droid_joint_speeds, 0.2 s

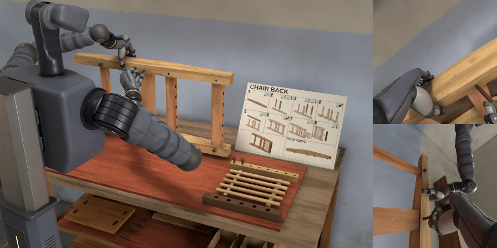R joints 45 19 -69 111 -58 -37 25, 557 92 363, 99 9 12, -14 85 50, 3, tips 16 34 124, 16 58 125, 6 45 62, -10 44 56, -22 42 51. L joints 89 47 -73 108 48 -83 68, 620 200 370, 25 -3 -97, -96 -16 -24, 63, tips 15 -8 125, 21 -87 125, 4 -86 125, -13 -85 121, -28 -86 109. Torso joints 686. Base. Camera -824 -1064 1000, 75 50 -43, 55 -83 -1

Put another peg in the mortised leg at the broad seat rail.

[0.02, -0.03, 0.02, -0.07, -0.01, 0.04, 0.03, 1.00, 0.000, 0.000, 0.000, 0.000, 0.000, 0.000, 0.000, 0.000, 0.000, 0.000, 0.000, 0.000, 0.000, 0.000, 0.000, 0.00, 0.00, 0.00, 0.00, 0.00, 0.00, 0.00, 0.49, 0.000, 0.000, 0.000, 0.000, 0.000, 0.000, 0.000, 0.000, 0.000, 0.000, 0.000, 0.000, 0.000, 0.000, 0.000, 0.000, 0.000, 0.000, 0.00]
